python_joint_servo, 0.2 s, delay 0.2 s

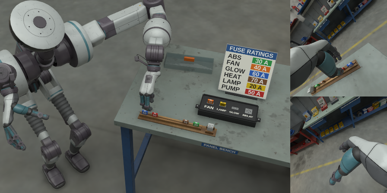R joints 21 110 54 141 -94 89 -14, 569 -280 332, 70 41 -59, 22 -90 -37, 119, tips 21 -14 152, 30 130 154, 6 130 155. L joints 2 97 42 130 101 -52 -16, 581 299 104, 16 5 -99, -54 84 -4, 34, tips 21 -31 153, 33 -85 154, 9 -86 154. Torso joints 284. Base. Camera 1579 -543 1494, -54 44 -72, 64 77 -1
right.servo_j([0.360, 1.928, 0.939, 2.461, -1.647, 1.551, -0.238])
right.gripper.move(0.119)
right.move_thumb(0.021, -0.014, 0.152)
right.move_index(0.030, 0.130, 0.154)
right.move_middle(0.006, 0.130, 0.155)
left.servo_j([0.043, 1.693, 0.735, 2.276, 1.765, -0.912, -0.278])
left.gripper.move(0.034)
left.move_thumb(0.021, -0.031, 0.153)
left.move_index(0.033, -0.085, 0.154)
left.move_middle(0.009, -0.086, 0.154)
torso.move(0.284)
base.move(0.000, 0.000, 0.000)

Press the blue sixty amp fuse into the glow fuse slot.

left.servo_j([0.039, 1.694, 0.733, 2.278, 1.768, -0.904, -0.278])
left.move_index(0.033, -0.086, 0.154)
left.move_middle(0.010, -0.085, 0.154)
